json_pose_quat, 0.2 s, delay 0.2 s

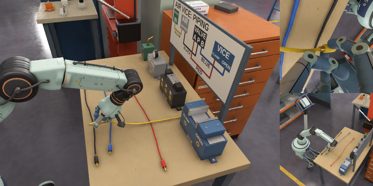R 460 1 57, -54 21 -82, -76 30 58, 20, tips 0 28 100, 13 3 144, -12 3 143. Base. Camera 355 -593 711, 35 68 -64, 89 -45 1
{"arm": {"position": [0.460, 0.001, 0.057], "rotation": [0.171, 0.536, -0.789, -0.248], "gripper": 0.020, "thumb": [0.000, 0.028, 0.100], "index": [0.013, 0.003, 0.144], "middle": [-0.012, 0.003, 0.143]}, "base": [0.000, 0.000, 0.000]}

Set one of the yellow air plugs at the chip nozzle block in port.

{"arm": {"position": [0.404, 0.029, 0.121], "rotation": [0.138, 0.431, -0.850, -0.269], "gripper": 0.005, "thumb": [0.000, 0.028, 0.101], "index": [-0.003, 0.001, 0.136], "middle": [0.003, 0.002, 0.135]}}
